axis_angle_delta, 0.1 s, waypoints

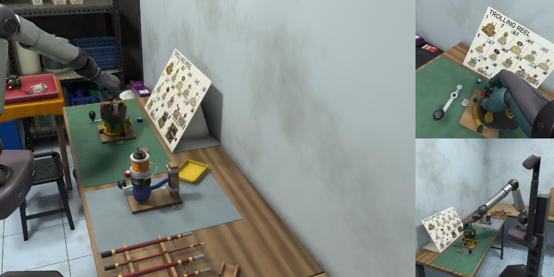R 346 481 134, -7 24 -97, 93 36 2, 2, tips 17 36 124, 16 61 126, 7 45 63, -10 43 56, -22 42 51. Base. Camera 639 -1053 794, 5 88 -48, 100 -5 3

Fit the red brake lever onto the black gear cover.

position: 0.3 0.1 -0.1; rotation: -0.50 0.24 -0.83 0.1; gripper: 0.1; thumb: 0.2 1.7 -0.6; index: 0.2 -1.7 -0.7; middle: 0.0 0.0 0.0; ring: 0.0 0.0 0.0; little: 0.1 -0.1 0.1
base: 0.0 0.0 0.0
